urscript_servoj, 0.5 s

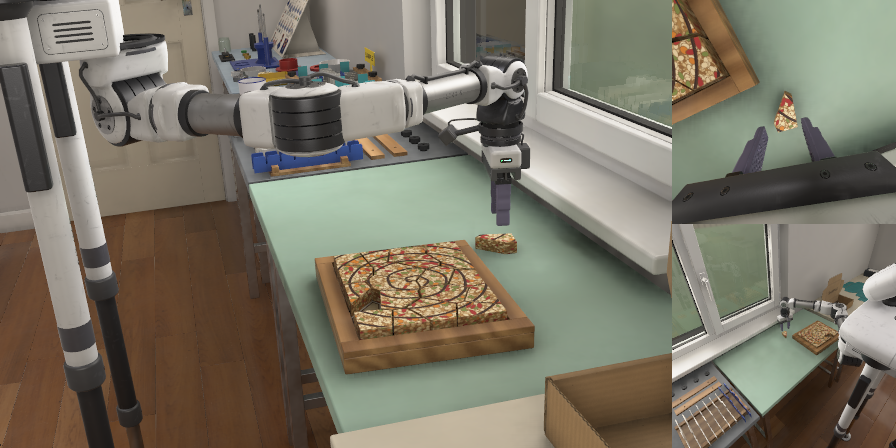R joints 55 93 -92 84 92 -89 44, 809 -128 69, 0 0 -100, 25 97 0, 47. Torso joints 565. Base. Camera 320 -1262 542, 17 92 -37, 98 -21 -7
servoj([0.9523, 1.6148, -1.6007, 1.4654, 1.6127, -1.5470, 0.7624])
rq_move(145)
set_torso([0.565])
set_base([0.000, 0.000, 0.0000])

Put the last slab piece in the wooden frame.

servoj([0.9551, 1.5725, -1.6458, 1.4630, 1.5821, -1.4916, 0.7578])
